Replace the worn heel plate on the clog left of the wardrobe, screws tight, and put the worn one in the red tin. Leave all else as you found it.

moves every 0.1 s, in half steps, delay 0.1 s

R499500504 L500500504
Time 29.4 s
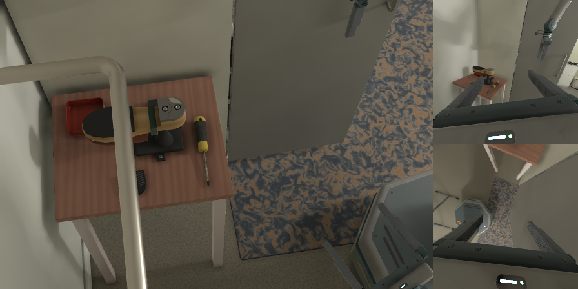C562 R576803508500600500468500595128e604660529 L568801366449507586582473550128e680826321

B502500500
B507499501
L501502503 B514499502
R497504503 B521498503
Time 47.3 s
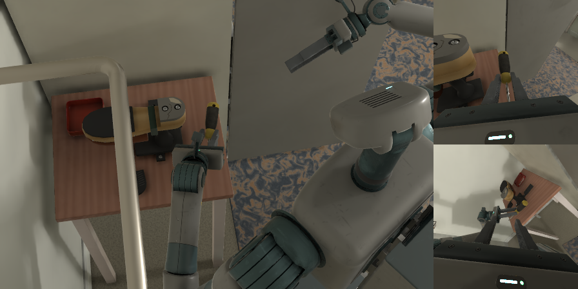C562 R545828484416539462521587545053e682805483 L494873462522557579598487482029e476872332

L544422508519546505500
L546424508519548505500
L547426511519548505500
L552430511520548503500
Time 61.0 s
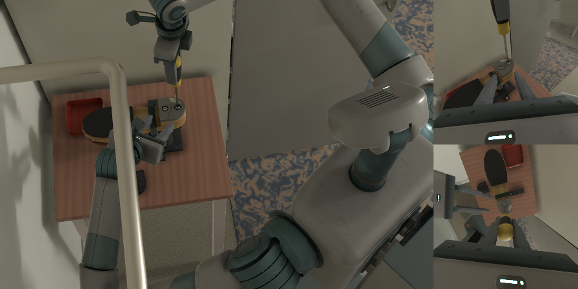C562 R472811468499600500536501593031e551745501 L461842452531560574592500461050e434839326

R502498501500652500500
R502498501500652500500e497468486
R504498501500648500500
R504504501500610500500
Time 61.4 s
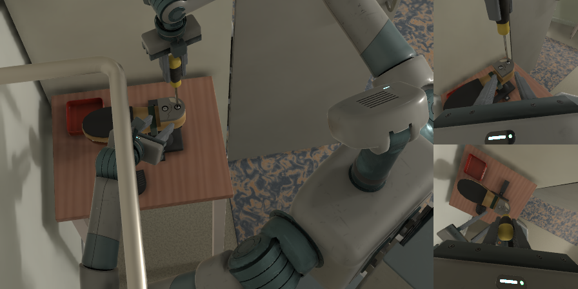C562 R472811468499600500593501537031e551740499 L461842452531560574592500461050e434839326

R504510500502560501500
R504512500502486501500
R504510500501422498500
R504510501501378498500e494538511
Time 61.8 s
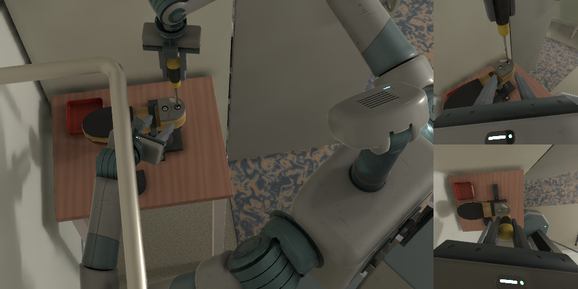C562 R472812468499600501600501494031e551737498 L461841451531560574592500461050e434839326

R504510501501356498500e496538511
R504508501500350500500e496538511
R504508501500346500500e493536508
R504510501501346498500e493538508
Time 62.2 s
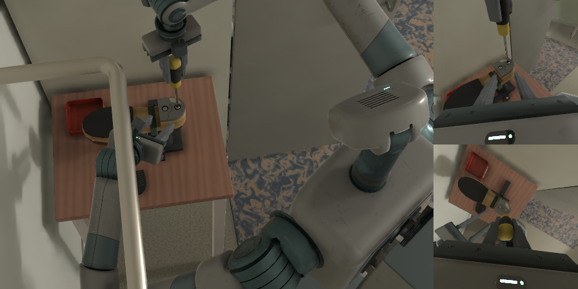C562 R472812468499600500581501559031e551742500 L461842452531560574592500461050e434839326

R504510501501344498500e493536506
R504510501501344498500e493538506
R504510501500350500500e493536506
R504510501500388500500
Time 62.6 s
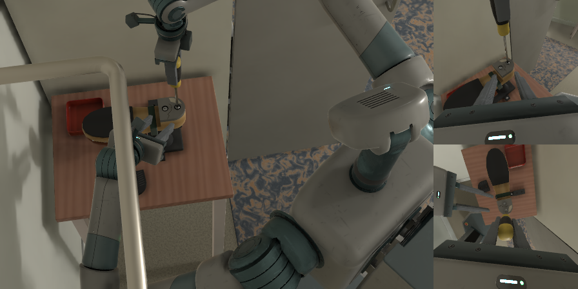C562 R472812468499600499511501599031e550746501 L461842451531560574592500461050e434839326

R504510501500432500500
hold
hold
hold
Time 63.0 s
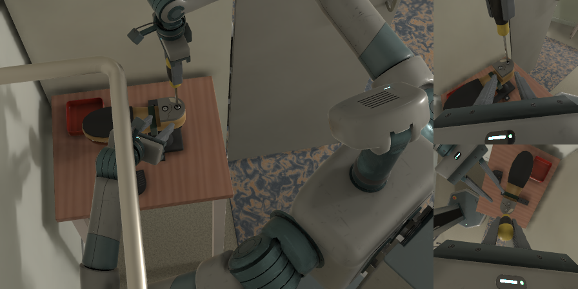C562 R472812468500600499464501593031e550749501 L461842451531560574592500461050e434839326

hold
R504508500500452500500
R504508500500406500500
R504508500500368500500e493524502
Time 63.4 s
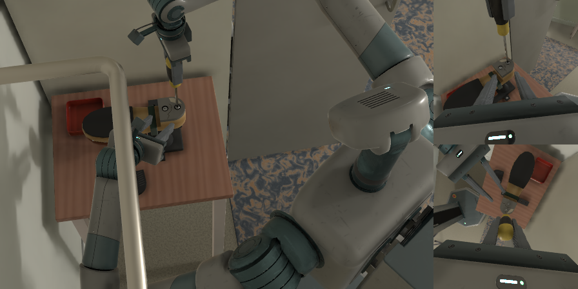C562 R472812468500600499459501591031e550749501 L461842451531560574592500461050e434839326

R504508501500352500500e495526502
R504508501500348500500e495526502
R504508501500346500500e495528502
R504508501500346500500e495528502
